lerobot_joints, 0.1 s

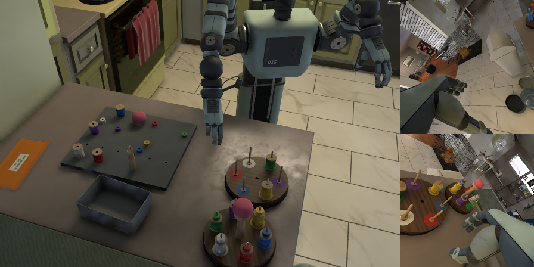R joints 160 6 -16 110 -8 -13 -9, 529 -304 150, 0 1 -100, 100 -7 0, 42, tips 12 12 105, 20 66 105, 5 67 106, -8 34 55. L joints 169 22 49 111 67 -28 2, 446 168 280, 0 0 -100, -96 -29 0, 81, tips 13 10 103, 18 -89 104, 3 -89 105, -11 -90 102. Torso joints 717. Base. Camera 1383 -436 910, -75 7 -66, 9 100 0
{"right_j1.pos": 160.3, "right_j2.pos": 6.0, "right_j3.pos": -15.9, "right_j4.pos": 109.9, "right_j5.pos": -8.3, "right_j6.pos": -13.2, "right_j7.pos": -8.6, "right_grip.pos": 52, "right_thumb_x.pos": 12.5, "right_thumb_y.pos": 11.7, "right_thumb_z.pos": 104.7, "right_index_x.pos": 20.3, "right_index_y.pos": 66.2, "right_index_z.pos": 105.2, "right_middle_x.pos": 4.9, "right_middle_y.pos": 66.8, "right_middle_z.pos": 105.6, "right_ring_x.pos": -8.2, "right_ring_y.pos": 34.0, "right_ring_z.pos": 55.1, "left_j1.pos": 169.4, "left_j2.pos": 22.5, "left_j3.pos": 48.8, "left_j4.pos": 111.3, "left_j5.pos": 66.8, "left_j6.pos": -27.7, "left_j7.pos": 1.6, "left_grip.pos": 100, "left_thumb_x.pos": 12.6, "left_thumb_y.pos": 10.3, "left_thumb_z.pos": 103.3, "left_index_x.pos": 17.7, "left_index_y.pos": -89.0, "left_index_z.pos": 104.3, "left_middle_x.pos": 3.4, "left_middle_y.pos": -89.5, "left_middle_z.pos": 105.3, "left_ring_x.pos": -10.6, "left_ring_y.pos": -90.1, "left_ring_z.pos": 102.1, "t1.pos": 716.9, "forward.pos": 0.0, "left.pos": 0.0, "turn_left.pos": 0.0}

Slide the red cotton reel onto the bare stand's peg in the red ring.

{"right_j1.pos": 161.1, "right_j2.pos": 9.5, "right_j3.pos": -21.3, "right_j4.pos": 108.5, "right_j5.pos": -7.9, "right_j6.pos": -14.2, "right_j7.pos": -10.9, "right_grip.pos": 52, "right_thumb_x.pos": 12.5, "right_thumb_y.pos": 11.5, "right_thumb_z.pos": 104.6, "right_index_x.pos": 20.3, "right_index_y.pos": 66.4, "right_index_z.pos": 105.2, "right_middle_x.pos": 4.9, "right_middle_y.pos": 66.9, "right_middle_z.pos": 105.6, "right_ring_x.pos": -8.2, "right_ring_y.pos": 33.9, "right_ring_z.pos": 54.5, "left_j1.pos": 169.3, "left_j2.pos": 22.5, "left_j3.pos": 48.7, "left_j4.pos": 111.2, "left_j5.pos": 66.8, "left_j6.pos": -27.7, "left_j7.pos": 1.6, "left_grip.pos": 100, "left_thumb_x.pos": 12.6, "left_thumb_y.pos": 10.3, "left_thumb_z.pos": 103.3, "left_index_x.pos": 17.8, "left_index_y.pos": -89.0, "left_index_z.pos": 104.3, "left_middle_x.pos": 3.4, "left_middle_y.pos": -89.5, "left_middle_z.pos": 105.3, "left_ring_x.pos": -10.6, "left_ring_y.pos": -90.1, "left_ring_z.pos": 102.1, "t1.pos": 716.9, "forward.pos": 0.0, "left.pos": 0.0, "turn_left.pos": 0.0}
